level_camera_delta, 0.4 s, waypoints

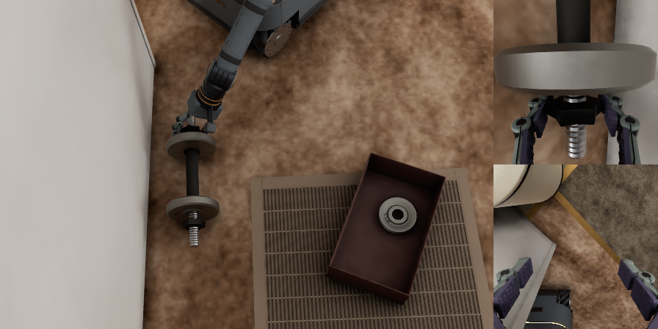R -632 1091 984, 0 100 0, -72 0 69, 106. L -249 1462 762, -47 84 -27, -86 -50 -6, 60. Camera 1508, -6 91 42, 100 6 0

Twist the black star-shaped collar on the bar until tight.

R500499501500500500500 L515473500500500500500
